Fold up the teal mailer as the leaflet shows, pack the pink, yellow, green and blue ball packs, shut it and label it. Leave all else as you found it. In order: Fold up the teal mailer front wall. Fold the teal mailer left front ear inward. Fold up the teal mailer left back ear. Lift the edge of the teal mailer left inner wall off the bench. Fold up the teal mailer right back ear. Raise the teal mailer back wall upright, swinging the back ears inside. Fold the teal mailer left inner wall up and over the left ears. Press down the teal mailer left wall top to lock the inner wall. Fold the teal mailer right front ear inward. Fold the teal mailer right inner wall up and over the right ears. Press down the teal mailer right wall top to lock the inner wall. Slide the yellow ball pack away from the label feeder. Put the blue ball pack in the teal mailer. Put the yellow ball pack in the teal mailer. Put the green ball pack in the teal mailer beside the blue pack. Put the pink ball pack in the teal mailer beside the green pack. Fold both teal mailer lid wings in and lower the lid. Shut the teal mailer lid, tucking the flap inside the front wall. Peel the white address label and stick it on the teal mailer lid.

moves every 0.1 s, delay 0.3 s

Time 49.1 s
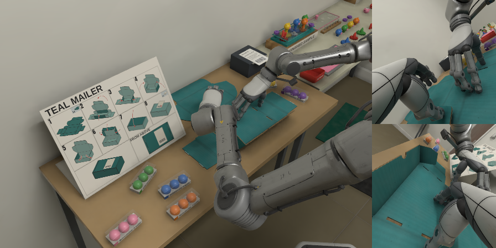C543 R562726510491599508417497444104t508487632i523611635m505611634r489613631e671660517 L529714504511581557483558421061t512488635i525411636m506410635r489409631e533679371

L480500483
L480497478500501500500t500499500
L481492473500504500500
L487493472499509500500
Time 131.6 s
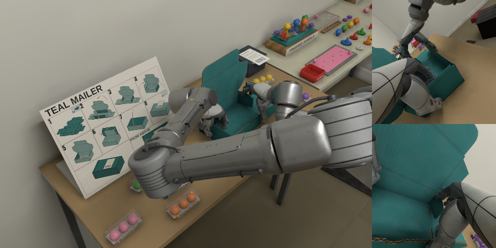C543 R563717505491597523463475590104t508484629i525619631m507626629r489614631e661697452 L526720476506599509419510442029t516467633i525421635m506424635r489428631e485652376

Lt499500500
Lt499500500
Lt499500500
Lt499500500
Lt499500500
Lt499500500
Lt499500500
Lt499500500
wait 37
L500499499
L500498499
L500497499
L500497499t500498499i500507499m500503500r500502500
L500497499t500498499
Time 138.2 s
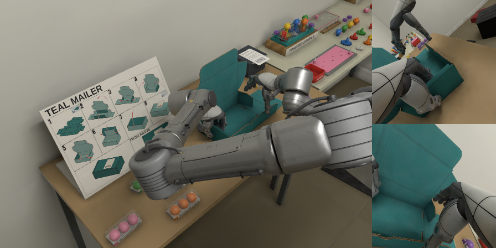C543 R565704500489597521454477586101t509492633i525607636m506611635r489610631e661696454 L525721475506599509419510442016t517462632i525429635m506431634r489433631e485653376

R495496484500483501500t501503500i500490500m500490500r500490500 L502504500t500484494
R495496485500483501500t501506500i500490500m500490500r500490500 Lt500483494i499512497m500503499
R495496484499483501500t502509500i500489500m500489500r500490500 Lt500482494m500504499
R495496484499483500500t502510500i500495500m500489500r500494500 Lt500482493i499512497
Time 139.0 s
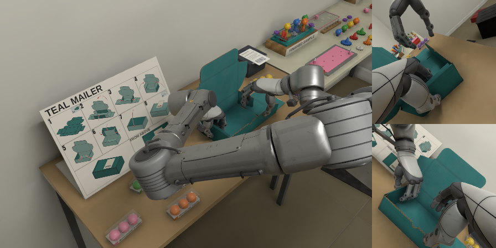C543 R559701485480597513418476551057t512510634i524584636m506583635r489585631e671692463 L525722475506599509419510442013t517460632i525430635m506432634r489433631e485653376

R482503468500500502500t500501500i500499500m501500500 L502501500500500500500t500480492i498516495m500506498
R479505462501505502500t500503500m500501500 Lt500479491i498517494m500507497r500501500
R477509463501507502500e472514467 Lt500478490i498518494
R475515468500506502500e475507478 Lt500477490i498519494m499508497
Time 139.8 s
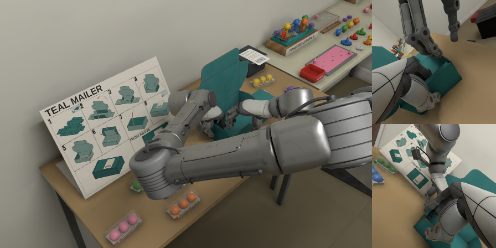C543 R544706461476596513416472546043t514521634i524580635m506580635r489582631e660696453 L525722475506599509419510442006t518455631i525432635m506434634r489436631e485653376

Lt500473487r500506497
Lt500473486r500506498
Lt500473486r500505498
R502503501500501500500 Lt500473486
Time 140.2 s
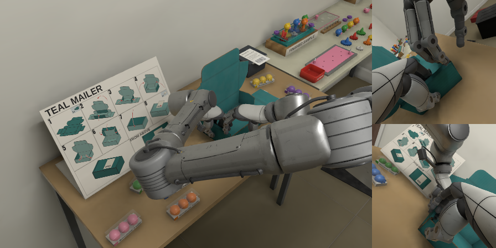C543 R542707459476596514416472546043t514521634i524580635m506580635r489582631e657695454 L525722475506599509419510442005t518456631i526433635m507436634r489438631e485653376

R503507502500502500500 Lt500473487
R503508502 L502502499t500473487
R502507501 L502503499t500473487
R501508500 L502504499t500473487
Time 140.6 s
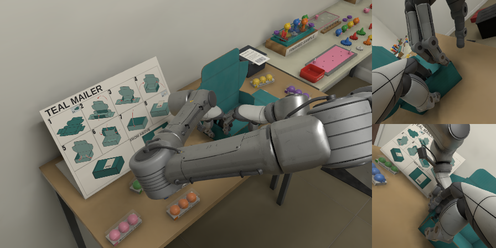C543 R542708460476596514416472547043t514521634i524580635m506580635r489582631e657696454 L525722475506599509419510442005t518455631i526434635m507436634r489438631e485653376

R501510500 L502505499t500474487
R501512500m501500501 L502506500t499474487
R501515500m501500502 L503506500t499475488
R501517500m501499503 Lt499475488i496520492
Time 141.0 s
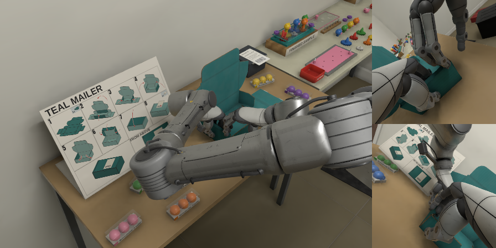C543 R542711460475596515417471547044t514521634i524580635m506581634r489582631e659696453 L525722475505599509419509442003t518455631i526434635m507436634r489438631e485653376

R501520500m501499504 Lt499475488
R501520500m501498505 L502506500t499475488
Rm501497505 Lt499475488
Rm501497506 Lt498475488r500505498
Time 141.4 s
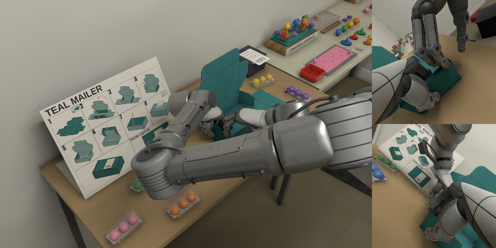C543 R542712460473595516417469547044t514521634i524580635m506582632r489582631e660697452 L525722475505599509419509442003t518455631i525435635m507436634r489439631e486653376

Lt498475488
Rm501497507 Lt498475488
Rm501498507 Lt498475488
Rm502498507 Lt498475488
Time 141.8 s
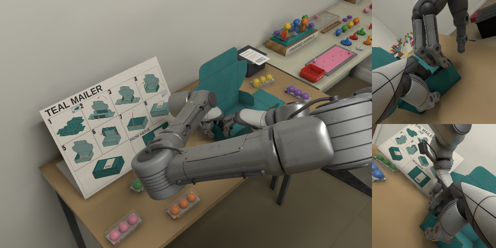C543 R542712460472595517418467547044t514521634i524580635m506581632r489582631e660697451 L525723475505599509419509443003t518455631i524434635m507436634r489439631e486653376

Rm502499507 Lt497475488
R500511499e497498506 Lt497475488
R500501499 Lt497475488
R500492500 Lt497475488
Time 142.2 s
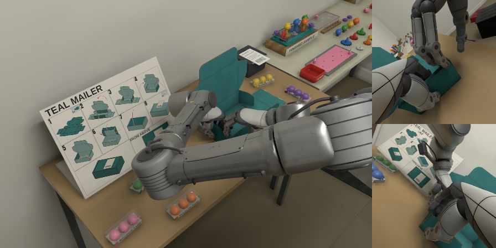C543 R542711460472594517418467547043t514521634i524580635m506580634r489582631e661697451 L525723475505599509419509443003t518455631i524434635m507436634r489439631e486653376

R500484500t500501500i500499500r500499500 Lt497475488
R512480508499503500500t500498500i500503500m500505499r500502500 L502502500t497476488
R527483517501507502500t499494500i500507500m499509497r500506500 L502500500t496476488
R535487522502509503500t499491500i500509500m499510496r500509500e528500502 L501499499500501500500t496476488
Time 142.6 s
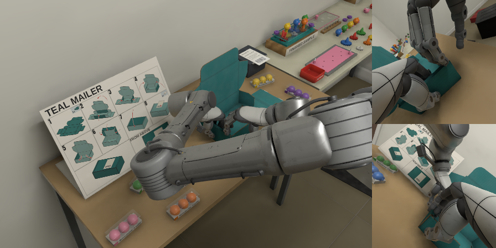C543 R542707460475596515417471547043t514521634i524580635m508580640r489582631e658696454 L525723475506599509419510443003t518455631i524434635m507436634r489439631e486653376

R536488522502509504500m499506497r500506500e530499502 L499499498500503500500t496476488
R536493523503506503500 L497500497500505500500t496476488
R536499524503502503500t500499500 L496500496500506500500t496476488r500505498
R536502524502501503500 L495500496500506500500t495476488i498521491
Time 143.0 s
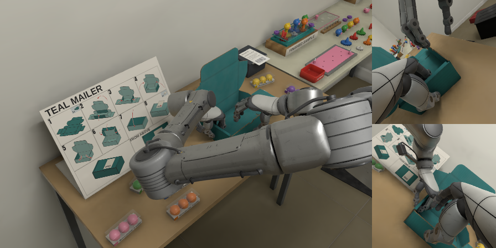C543 R553702468473595519423467555058t513514634i525588636m507589637r489589631e665696454 L525723475506599508418510444003t518455631i524434635m507436634r489439631e485653376

R536503524502501502500e545488508 L496499497500506500500t495476488
R535505524502500502500e544486508 L497500498500504500500t495476488
R534509524502500502500e543486503 L499501498500503501500t495476488
R531515524e538486500 L500501498t495476489
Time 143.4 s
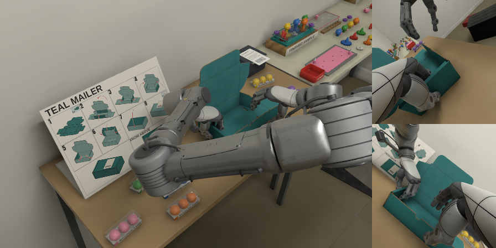C543 R569701478470593523427462557061t512512634i525589635m507590636r489590631e683694455 L523723474507599508413510451003t518455631i525434635m507436634r489440631e485652377

R527521522e531487498 L500503499t495476489
R517516514 L500503499t494476488
R506507505 Lt494476489
R500501501 Lt494476489
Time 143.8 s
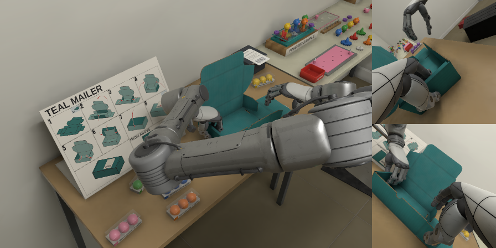C543 R583706489468591525428459556061t512512634i525589635m507590636r489590631e702688457 L522723473506600507411509454003t518455631i526434635m507436634r489439631e485651377

Lt494476489
Lt494476489
Lt494476489
Lt494476489
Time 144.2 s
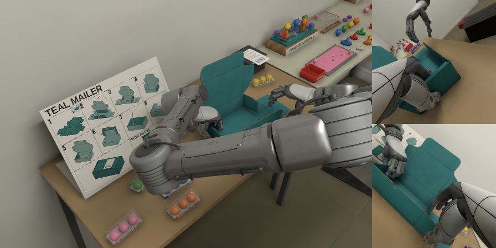C543 R586709492468591525428459556061t512512634i525589635m507590636r489590631e707686456 L522723473507600507411509454003t518455631i526434635m507436634r489439631e485651378

R499500499 Lt493476489
Lt493476489
Lt493476489
Lt493477489
Lt493477489
R499502505 Lt493477489
R496510519500499500500 L500504499t493477489r501506497
R494514526 L500505499t493477489
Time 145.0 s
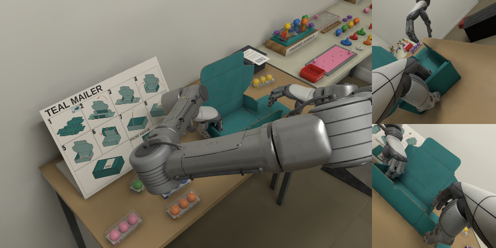C543 R585709492468591525428459556061t512512634i525589635m507590636r489590631e706686456 L522723473507600507411509454003t518455631i526434635m507436634r489439631e485651378

R493509519 L500506499t493477489
R491501512 Lt493477489r500505498
R485498515 L500506498t493477489
R479498519e479499519 Lt493477489
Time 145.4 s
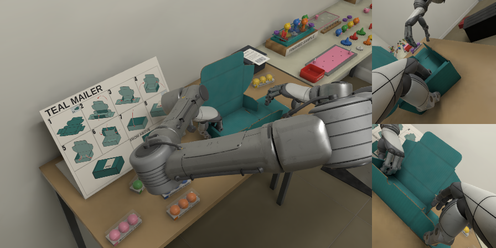C543 R584713499468591525427459555061t512512634i525589635m507590636r489590631e705685459 L522723473507599508411509454003t518455631i526434635m507437634r489439631e485651378

R474498516e475500518 Lt493477489
R472498508e472503512 Lt493477489
R471498499t500502500 Lt493477489
R472499494t500503500 Lt493477489
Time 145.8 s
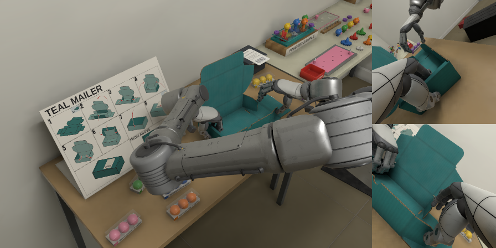C543 R576713507468591525427459555063t512510634i525589635m507590636r489590631e695685467 L522723473507599508412509454003t518455631i526434635m507437634r489439631e485652378

R475501491 Lt493477489
R478504488t501503500 Lt493477489
R481508486 Lt493477489
R485510482 Lt493477489
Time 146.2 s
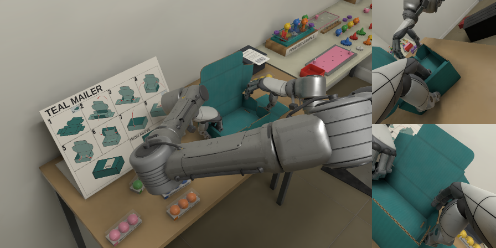C543 R565713507468591525427460556063t512510634i525589635m507590636r489590631e686687468 L522723473507599508412509454003t518455631i526434635m507437634r489439631e485652378

R490509477e491509486 Lt493477489
R495506478 Lt493477489
R499503487 Lt493477489
Rt500499500 Lt493477489
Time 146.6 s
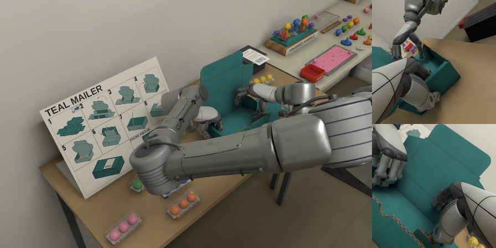C543 R556717500468591525427460555060t513514634i525589635m507590636r489590631e677692462 L522723473507599508412509454003t518455631i526434635m507437634r489439631e485652378

Rt500498500 L501506499t493477489
R499495505t500497500 Lt493477489r500506497
R497485517 Lt493477489
R496477523499498499500t500497500 Lt493477489
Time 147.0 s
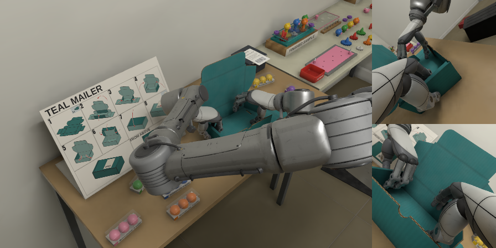C543 R555718495468591525427459555059t513515634i525589635m507590636r489590631e676693460 L522723473507599508411509455003t518455631i526435635m507437634r489439631e485652378

R500478514495494495500t500499500 Lt493477489r500505498
R504481504492491492500 Lt493477489
R506483499490490490500 Lt493477489m499507497
R506484498490490489500 Lt493477489
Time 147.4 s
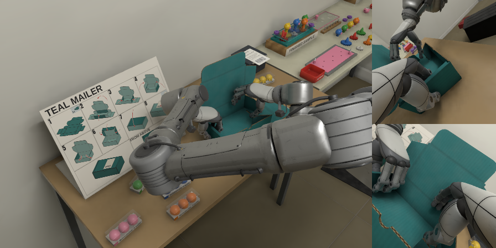C543 R554713501468592524426460555061t512512634i525589635m507590636r489589631e675690467 L522723473507599508411509455003t518455631i526435635m507437634r489439630e485652378

R506484498490490489500 Lt493477489
R506484498491489491500 Lt493477490
R506487499494488494500e503469528 Lt493477490
R507491502498486498500 Lt493477490
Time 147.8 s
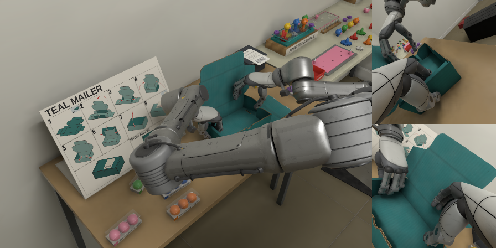C543 R556706501479598507415478548062t512512634i525589635m507590636r489590631e675678484 L522723473507599508411509454003t518455631i526435635m506437634r489439630e485652378

R508495504501484501500 Lt493477489
R508497504502483502500 Lt493477489
R508497505503483503500 Lt493477489
R508498505503484503500 Lt493477489
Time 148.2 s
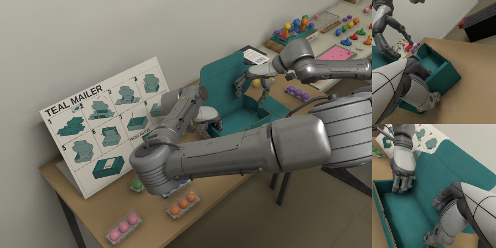C543 R559700500488599496406490532062t512512634i525589635m507590636r489590631e677665496 L522723473507599508411509454003t518455631i526435635m506437634r489439630e485651378

R509498505502483503500 Lt493477489
R509499505502483503500 Lt493477489
R508500506502484504500 Lt493477490
R506502508500485505500 Lt493477490
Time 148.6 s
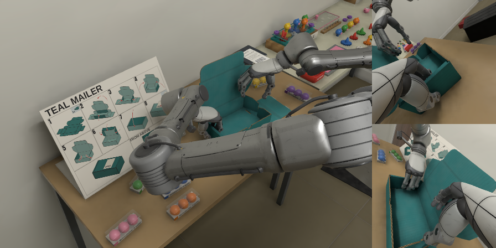C543 R563699503485599498401486507062t512512634i525589635m507590636r489590631e683656501 L522723473507599508411509454003t518455631i526435635m506437634r489439630e485651378

R503505509498485507500 Lt493477489
R501508511497486508500 Lt493476489
R500509512497486508500 Lt493476489
R500509511497486509500 Lt493477489
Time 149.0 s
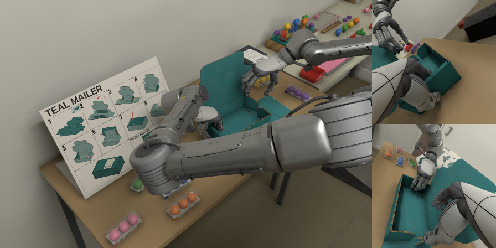C543 R566700505480598496404480481062t512512634i525589635m507590636r489590631e686645506 L522723473506599508411509454003t518455631i526435635m506437634r489439630e485651378

R499512508496486510500 Lt493477489
R500518506495487510500 Lt493477489
R499524505494487510500 Lt493477489
R496523499495489508500 Lt493477489
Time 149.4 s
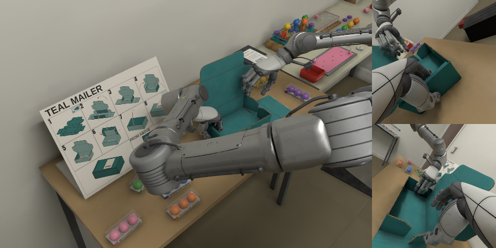C543 R565704511468593485415465461062t512512634i525589635m507590636r489590631e682646507 L522723473507599508411509454003t518455631i526435635m506437634r489439630e485651378

R490512486498495504500 Lt493477489
R485502478500499501500e491504499 Lt493477489
R483499479 Lt493477489
R481499485 Lt493477489
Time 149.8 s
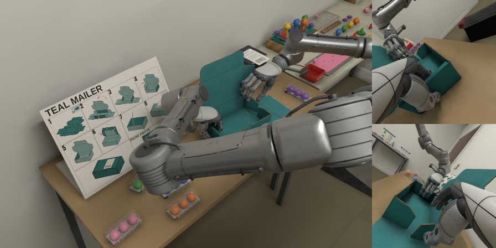C543 R564713511459587472429450451062t512512634i525589635m507590636r489590631e674657501 L522723473506600508411509454003t518455631i526435635m506437634r489439630e485651377

R479500489 Lt493477489
R482500493t500501500 Lt493477489
R491500496 Lt493477489
R498499499 Lt493477489
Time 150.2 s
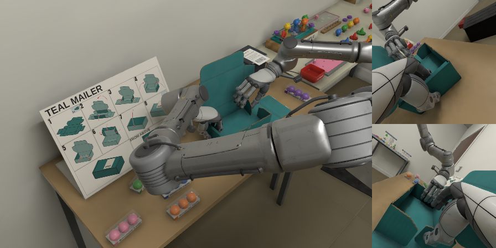C543 R557713503459587472429450451062t512511634i525589635m507590636r489590631e671658502 L522723473506599508411509454003t518455631i526435635m506437634r489439630e485652378

Lt493477490
Lt493477490
Lt493477489
Rt500501500 Lt493477489
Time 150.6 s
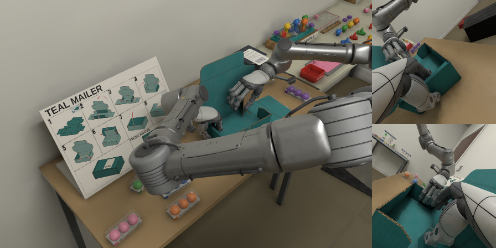C543 R552713501459587472429450451062t512512634i525589635m507590636r489590631e667658501 L522723473507599508411509454003t518455631i526435635m506437634r489439630e485652378

R506499503 Lt493477489i496521491
R522499509 Lt493477489
R535499515499499502500e522498500 Lt493477490r500505497
R538499519497498504500e519500498 Lt493477490
R537500522496497504500e515502496 Lt493477490
R537501521497498503500e514501498 Lt493476489m500507497r500504498
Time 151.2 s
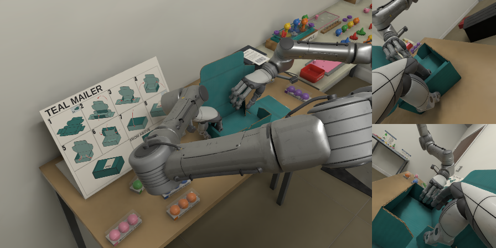C543 R558713504459587472429450451061t512512634i525589635m507590636r489590631e673658501 L522723473507599508411509455003t518455631i525435635m506437634r489439630e485652378

R537500519498499503500e515498499 Lt493476489
R538499518498499502500 Lt493476489
R537501519498499501500 Lt493476489
R535506520 Lt493476489
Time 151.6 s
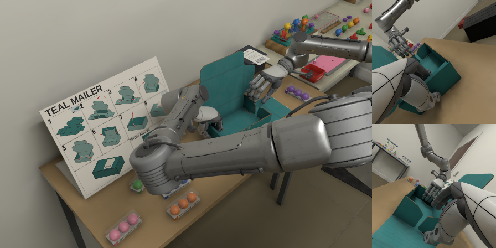C543 R573713512455583467433444451061t512512634i525589635m507590636r489590631e680658500 L522723473507599508411509455003t518455631i524435635m506437634r489439630e485652378

R527510517 Lt493476489
R512513508500500500500 Lt493476489
R501511500 Lt493476489
R499506498 Lt493476489
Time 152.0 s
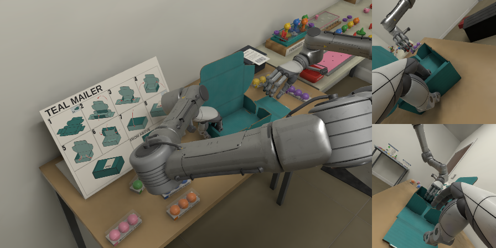C543 R589714521453581465435441451061t512512634i525589635m507590636r489590631e686657499 L522723473506600508411509455003t518455631i524435635m506437634r489439630e485652378

Lt493476489
Lt493476489
Lt493476489
R499500500 Lt493476489r500503499
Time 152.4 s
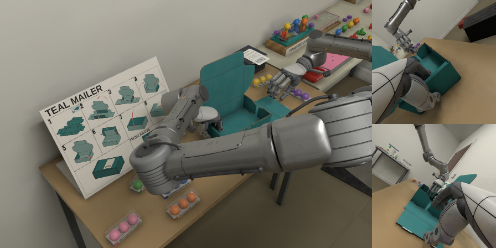C543 R592718523453581465435441451061t512512634i525589635m507590636r489590631e685659498 L522723473507600508411509455003t518455631i524435635m506437634r489439630e485651378

R500505500500501500500 Lt492476489
R500507499 Lt492476489
R499506499 Lt492476489r500504498
R498503498 Lt492476489
R496501496t500499500 Lt492476489
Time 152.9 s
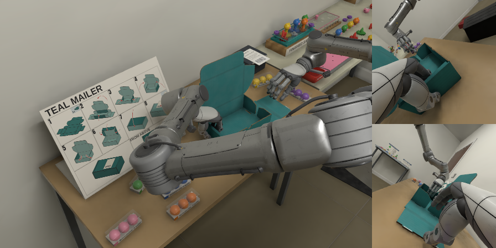C543 R592719523452581465435441452061t512512634i525589635m507590636r489590631e685659498 L522723473507600508411509455003t518455631i524435635m506437634r489439630e485651378

R494501494t500498500e497499502 Lt492476489
R493500494 Lt492476489r500503499
R493501495t500498500 Lt492476489
Lt492476489
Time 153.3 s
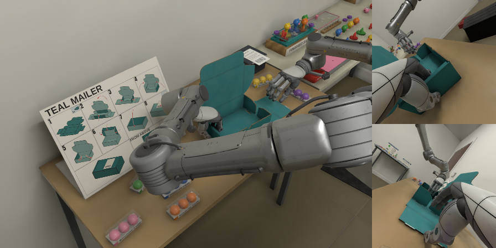C543 R591721523452581466435441452060t513514634i525589635m507590636r489590631e684660498 L522723473506600508411509455003t518455631i524435635m506437634r489439630e485651378

R496501496499500501500 Lt492476489
R496499496t500502501 Lt492476489
R496496496t501504501 Lt492476489
R495493496t501506501 Lt492476489
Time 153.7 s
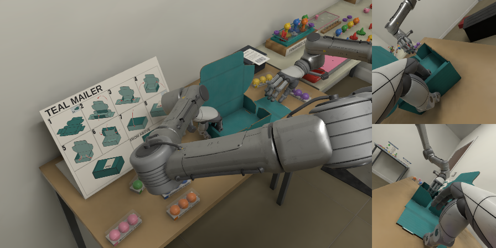C543 R590720522453582466434442452064t512509633i525589635m507590636r489590631e684659498 L522723473506600508411509455003t518456631i524435635m506437634r489439630e485652378

R495490496t501509500 Lt492476489
R495487495t502512500 Lt492476489
R494486494t502514500 Lt492476489
R492486493t503516500 Lt492476489
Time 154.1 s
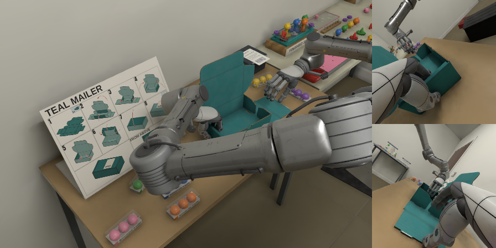C543 R589719521453581466434442452069t511504634i525589635m507590636r489590631e685659499 L522723473506600507411509454003t518455631i524435635m506437634r489439630e485652377

R491487492t503518500 Lt492476489
R490488491t503520500 Lt492476489
R489489490t503521499 Lt492476488
R488491489t504522499 Lt492475488
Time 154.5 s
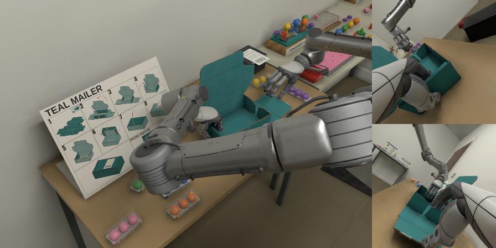C543 R588713520453582466434442452070t511503634i525589635m507590636r489590631e687657499 L522723473506600507411509454003t518456631i524435635m506437634r489439630e485652377

R487493488t504522499 L501506499t492475488
R487496488t503518499e493501501 Lt492475488
R492496493t500500501 Lt492475488
R504497503t498489501 Lt492476489
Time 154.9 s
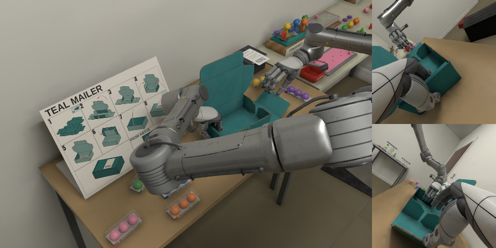C543 R585707518453582467434443452063t512510634i525589635m507590636r489590631e689655500 L522723473506600507411509454003t518456631i524436634m506437634r489439630e485652378

R513501509t498487501 Lt492476489
R516504511 Lt492476489
R516506511t499496500 Lt492475489
R516506511 Lt492475489
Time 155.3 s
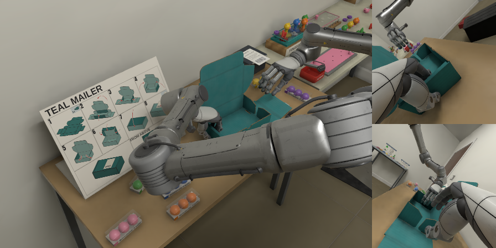C543 R582706516452581466435441452052t514521634i525589635m507590636r489590631e688655500 L522723473507599508411509454003t518456631i524435635m506437634r489439630e485652377

R515512510 Lt492475488
R510528507 Lt492475488
R504534502e482512497 Lt492475488
R500520500 Lt492475488
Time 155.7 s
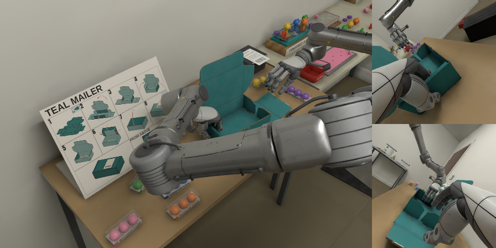C543 R589708521452581465435441452061t512513634i525589635m507590636r489590631e689655500 L522723473506600508411509454003t518456631i524435634m506437634r489439630e485651377

R500505500 Lt492475488
Lt492475488
Lt492476488
R499500499 Lt492475488
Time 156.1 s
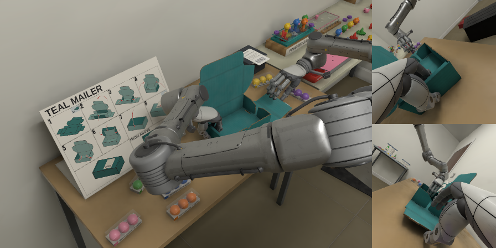C543 R592719523452580465435441453061t512512634i525589635m507590636r489590631e685659498 L522723473506600508411509454003t518456631i524435634m506437634r489439630e485651377

R498501499 Lt492475488
R492501495 Lt492475489
R481501486 Lt492475489
R476497482 Lt492475488
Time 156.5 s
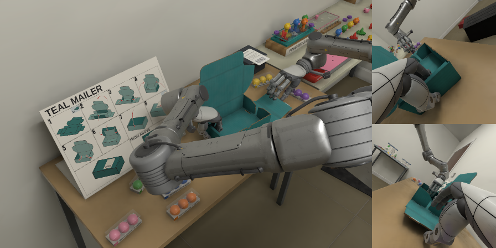C543 R592720523452581465435441452061t512512634i525589635m507590636r489590631e685659498 L522723473506600508411509454003t518456631i524436634m506437634r489439630e485651377

R482487486 Lt492475488
R487477490 Lt492475488
R489470491e506488507 Lt492475488
R487468489e505486508 Lt492475488
